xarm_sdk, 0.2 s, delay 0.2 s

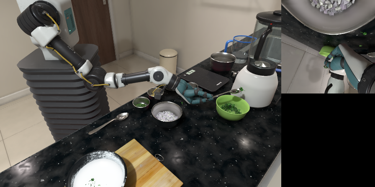R 713 -317 98, 89 -40 23, 30 13 -94, 0, tips 16 41 124, 17 52 125, 6 45 63, -10 43 55, -22 41 51. Camera 504 -908 544, -9 81 -58, 100 7 -5
arm.set_servo_cartesian([712.9, -316.7, 98.1, -76.1, 13.4, -110.8])
arm.set_gripper_position(0)
arm.move_thumb(15.7, 40.9, 123.8)
arm.move_index(16.9, 51.9, 125.4)
arm.move_middle(6.4, 44.7, 62.6)
arm.move_ring(-9.9, 43.0, 55.5)
arm.move_little(-21.5, 41.3, 50.9)

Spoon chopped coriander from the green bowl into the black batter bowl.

arm.set_servo_cartesian([701.2, -321.3, 101.8, -76.2, 13.4, -113.3])
arm.move_thumb(20.1, 62.7, 114.0)
arm.move_index(20.6, 30.2, 115.2)
arm.move_middle(6.4, 44.7, 63.0)
arm.move_ring(-10.1, 42.8, 55.5)
arm.move_little(-21.1, 40.9, 51.3)
